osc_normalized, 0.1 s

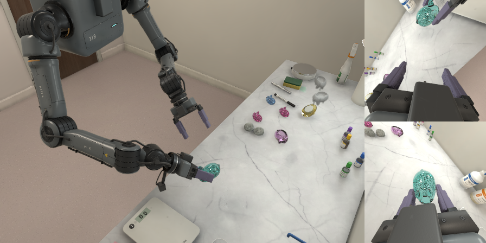R 651 -237 144, 69 47 -55, 72 -49 48, 55. L 538 -70 171, 67 -24 -70, -73 -37 -58, 94. Base. Camera 864 -831 928, -34 67 -65, 89 46 0

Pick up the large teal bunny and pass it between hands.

[-0.024, 0.013, 0.006, -0.036, -0.031, 0.106, 0.05, 0.010, -0.060, 0.010, 0.008, -0.026, -0.032, -1.00, 0.000, 0.000, 0.000]
